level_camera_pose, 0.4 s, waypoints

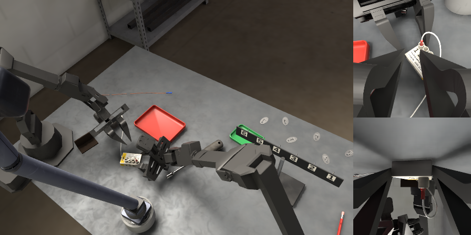R -212 933 583, -77 55 32, -34 7 -94, 46. L -248 867 620, 57 64 -51, -73 11 -67, 18. Camera 1673, -7 77 63, 100 9 0
R447733396423555532466507406046 L438717405557564449427511433018

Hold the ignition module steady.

R447733396423556532466507406042 L433705415573557462440525424018
